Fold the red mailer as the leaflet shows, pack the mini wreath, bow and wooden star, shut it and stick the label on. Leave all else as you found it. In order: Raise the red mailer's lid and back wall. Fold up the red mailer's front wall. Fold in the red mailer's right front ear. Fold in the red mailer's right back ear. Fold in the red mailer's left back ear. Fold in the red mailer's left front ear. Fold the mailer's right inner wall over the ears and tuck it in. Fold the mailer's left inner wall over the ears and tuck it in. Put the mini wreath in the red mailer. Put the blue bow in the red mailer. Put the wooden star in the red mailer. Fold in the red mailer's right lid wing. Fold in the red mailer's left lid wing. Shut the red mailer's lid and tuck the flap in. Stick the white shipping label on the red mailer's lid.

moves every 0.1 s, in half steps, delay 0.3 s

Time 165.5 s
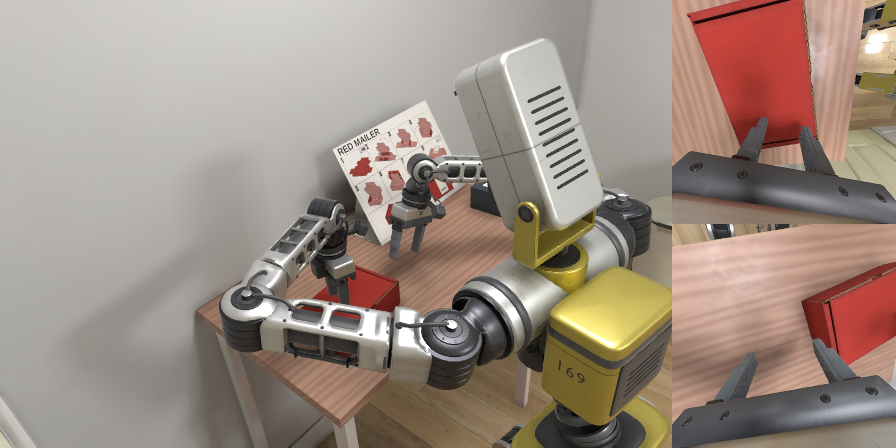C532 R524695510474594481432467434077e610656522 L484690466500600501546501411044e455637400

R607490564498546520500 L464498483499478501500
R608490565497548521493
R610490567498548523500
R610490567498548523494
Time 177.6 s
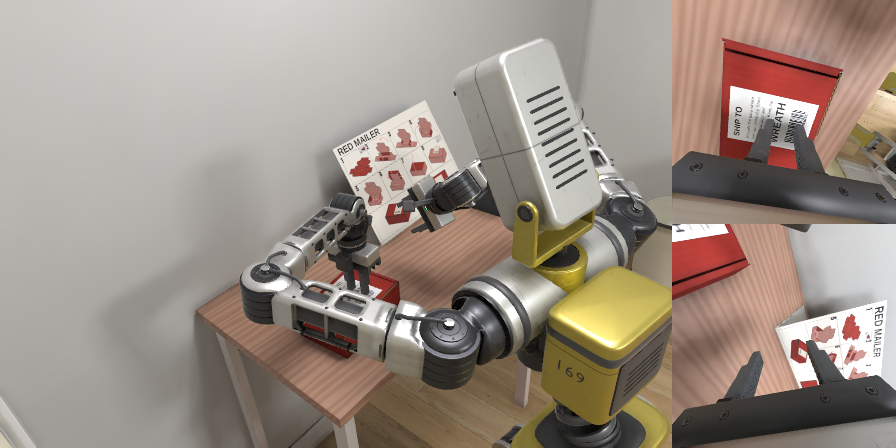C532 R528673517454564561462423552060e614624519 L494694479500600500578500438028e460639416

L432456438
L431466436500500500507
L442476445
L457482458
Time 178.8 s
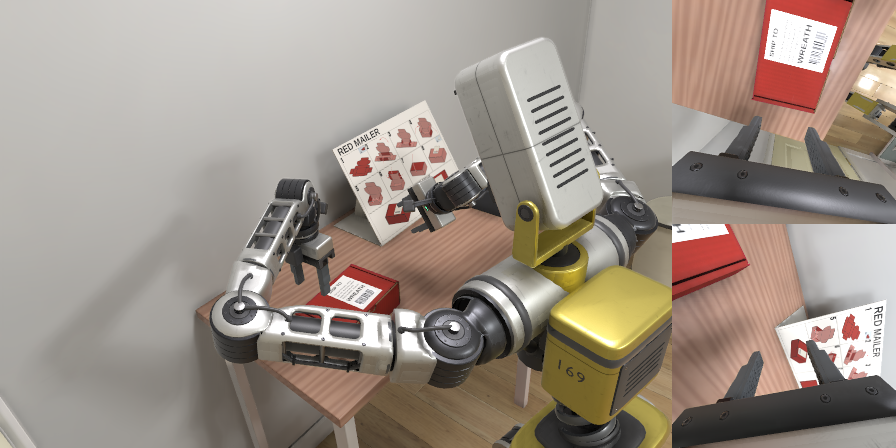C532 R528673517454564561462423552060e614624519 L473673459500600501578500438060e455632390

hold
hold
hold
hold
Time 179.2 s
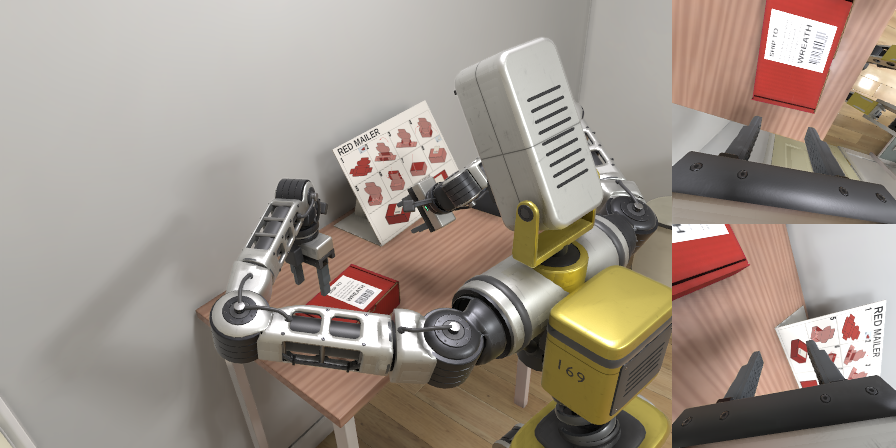C532 R528673517454564561462423552060e614624519 L473673459500600501578500438060e455632390

hold
hold
hold
hold
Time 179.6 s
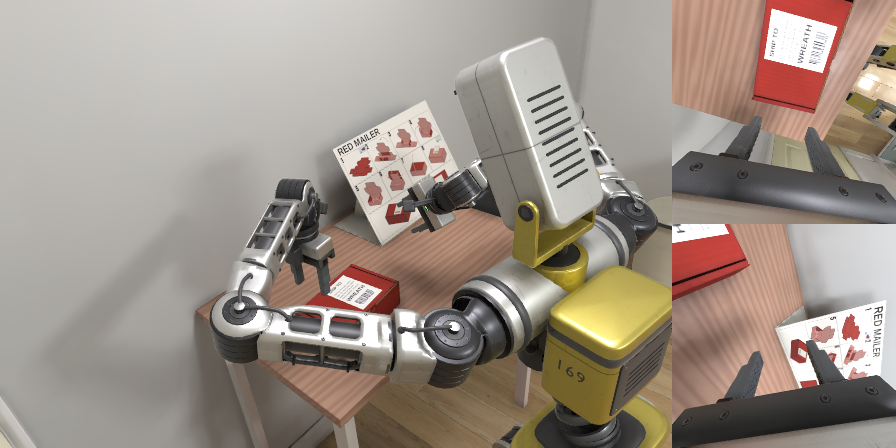C532 R528673517454564561462423552060e614624519 L473673459500600501578500438060e455632390

done
